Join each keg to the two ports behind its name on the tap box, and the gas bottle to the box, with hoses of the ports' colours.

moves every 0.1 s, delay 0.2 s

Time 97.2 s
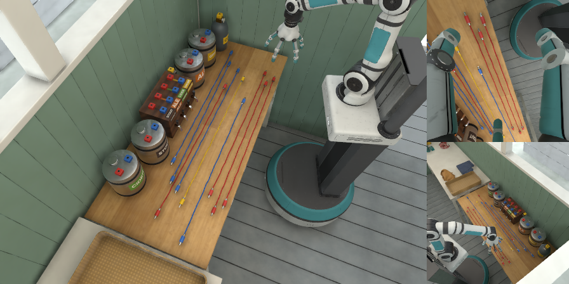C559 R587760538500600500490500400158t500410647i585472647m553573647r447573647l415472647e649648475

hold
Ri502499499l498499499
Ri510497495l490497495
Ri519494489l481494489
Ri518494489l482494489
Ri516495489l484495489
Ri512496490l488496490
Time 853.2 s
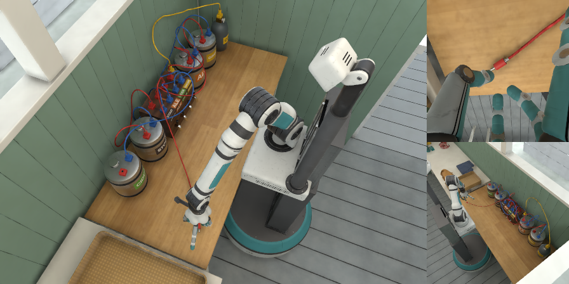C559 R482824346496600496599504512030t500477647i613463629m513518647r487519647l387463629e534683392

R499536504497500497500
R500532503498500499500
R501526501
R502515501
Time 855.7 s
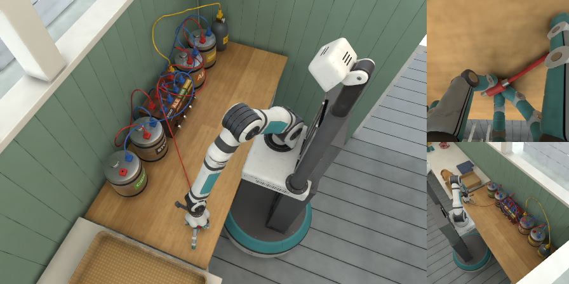C559 R481845348501599490599501513012t500486645i602467638m506512644r494512645l402468640e521694386

Ri499500501l494498494
hold
hold
hold
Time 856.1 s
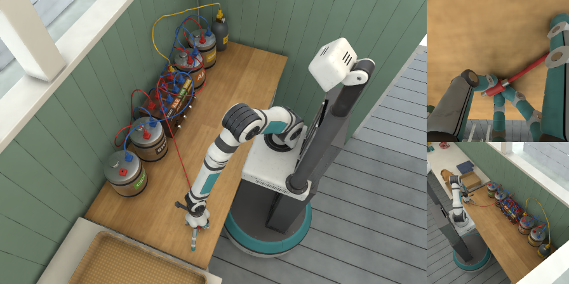C559 R481845348501599490599501513012t500486645i602467638m506512644r494512645l390465631e521694386

hold
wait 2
R499491505
R496480510
R492465517503501502500
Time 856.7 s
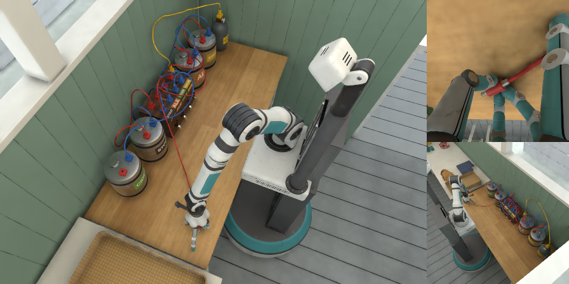C559 R481845348501600490599501513012t500486645i601467639m506512644r494512645l390464630e521694386

R489455522505503504500
R489456520503514505500
R490464515500527504500
R492473509497535503500
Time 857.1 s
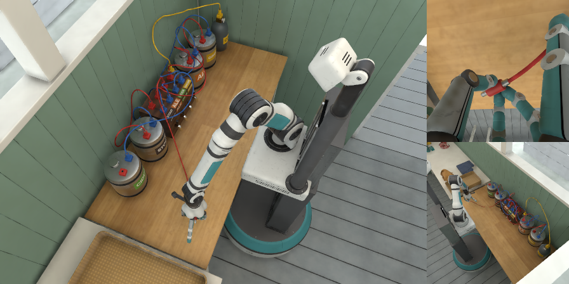C559 R476828356495600494600505505012t500486645i601467639m506512644r494512645l390464630e529684395

R492479506495538503500
R493482505493539502500
R494482505492539502500
R493481505491539502500
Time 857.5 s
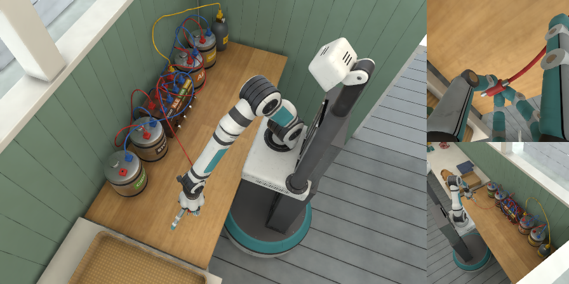C559 R473819359489599492591507459012t500486645i601467639m506512644r494512645l390464630e534679400

R493481505491539501500
R493480504490539501500
R492479504489538501500
R492478505487538501500
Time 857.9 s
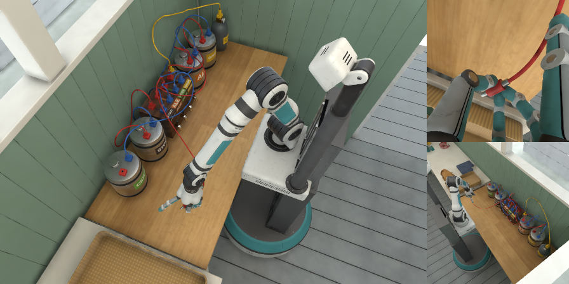C559 R469812361481597488553500415012t500486645i601467639m506512644r494512645l390464630e540676404

R491477506486537501500
R490475506485537501500
R490473506485537501500
R488470507483536502500
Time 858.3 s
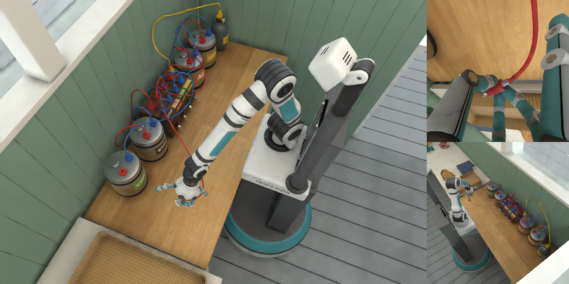C559 R465801363470594482495480402012t500486645i601467639m507512644r494512645l390464630e548671411

R485466509481534505500
R478456513480527510500
R473447516482520515500
R474451517487513516500
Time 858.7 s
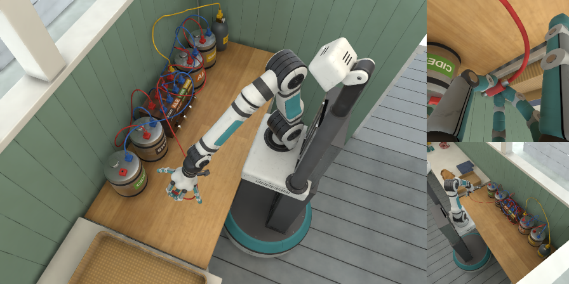C559 R459789366456587478456457421012t500486645i601467639m507512644r494512645l390464630e554669415

R477460516491507515500
R478465515493505515500
R478468516494504514500
R480471516495504513500
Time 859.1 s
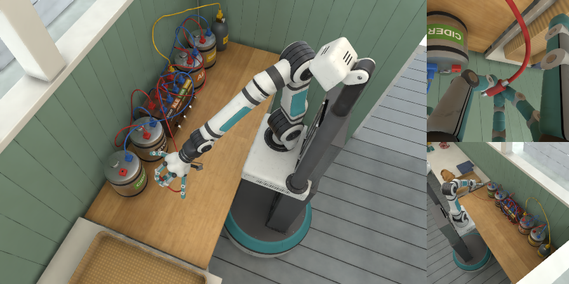C559 R447769372434570472457434438012t500486645i601467639m507512644r494512645l390464630e565667422

R481474516496504512500
R481476516496505511500
R480476516493507511500
R477477518484513510500
